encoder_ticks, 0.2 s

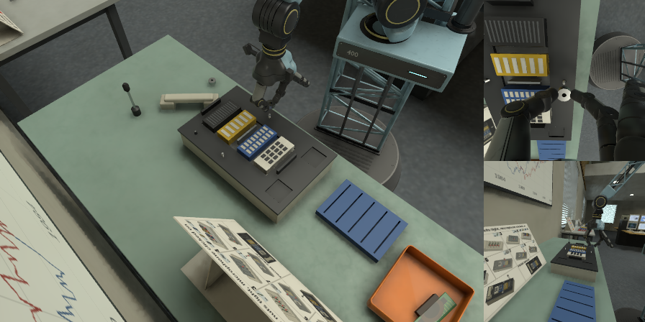R joints 60 17 39 132 -17 36 -172, 475 -194 148, 1 0 -100, -96 29 0, 20, tips 0 -23 175, 30 113 166, 0 20 177, -30 121 161. Torso joints 481. Base. Camera 1115 102 899, -46 -30 -84, -50 87 -3
2732,2236,2489,3546,1856,2461,89,20,0,-23,175,30,113,166,0,20,177,-30,121,161,481,0,0,2048

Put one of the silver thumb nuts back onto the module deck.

2738,2251,2497,3548,1833,2451,110,5,0,-13,171,30,114,166,0,5,171,-30,121,161,482,0,0,2048
